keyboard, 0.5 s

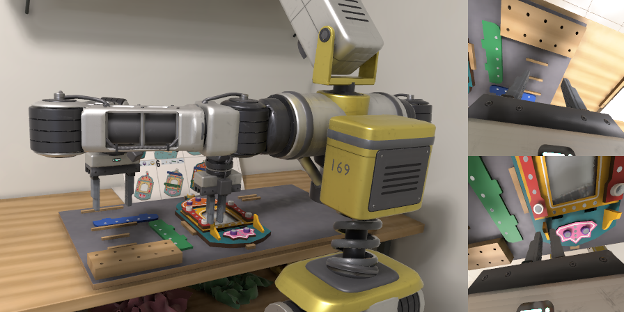R -18 434 1059, -1 100 -1, 86 1 50, 16. L -252 372 960, 0 100 -1, -83 -1 -56, 64. Base. Camera 509, 2 25 97, 100 -7 0

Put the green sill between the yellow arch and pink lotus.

R> d41 r68 w71 k12 q8 j14 z8 L> d77 f33 w44
